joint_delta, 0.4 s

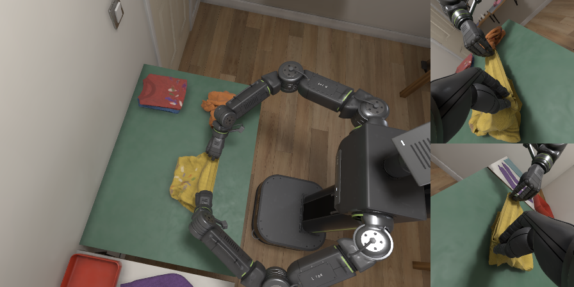R joints 77 31 -92 78 110 -50 -49, 558 -51 91, 0 4 -100, 12 99 4, 1, tips 11 32 106, 14 46 106, 4 45 106, -11 38 103, -23 40 92. L joints 59 39 -61 78 97 -69 -57, 559 147 91, 0 -3 -100, -12 99 -3, 0, tips 13 -35 105, 19 -47 107, 4 -49 105, -10 -39 101, -24 -42 91. Torso joints 706. Base. Camera 566 309 1155, 1 -36 -93, -98 -19 7

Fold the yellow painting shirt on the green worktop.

R536529512542482522600499t503524490i502485494m500493496r500499500l500500500 L526522518533503514584499t502482492i498513495m501505498r500501500l500500500 B500500500
